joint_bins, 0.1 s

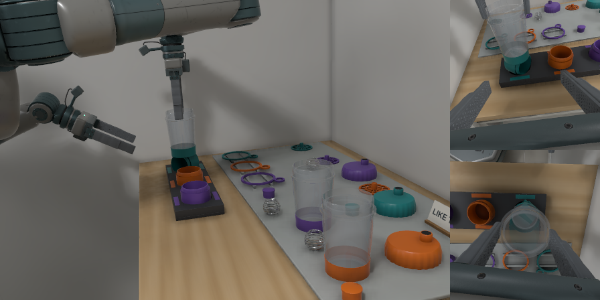R joints 97 40 -99 99 -86 85 -55, 623 -227 204, 0 -1 -100, 92 38 -1, 84. L joints 40 26 -65 124 29 -54 23, 527 -103 132, 43 -75 -50, -87 -50 0, 128. Torso joints 793. Base. Camera -547 -785 427, 91 33 -26, 32 -95 -7

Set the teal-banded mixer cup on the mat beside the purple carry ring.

128 128 129 127 128 128 171 149 128 128 128 128 128 128 128 255 128 128 128 128
